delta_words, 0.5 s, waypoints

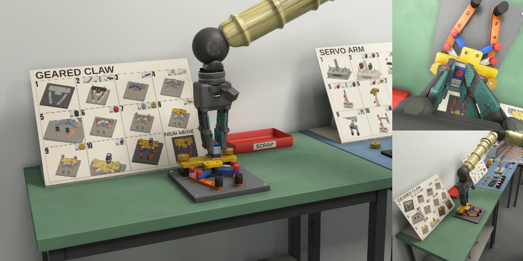R 30 342 1262, 0 100 0, -94 0 -34, 20. Base. Camera 1188, -1 24 97, 100 4 0

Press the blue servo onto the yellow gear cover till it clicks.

R left 1 down 2 close 20 B500500500
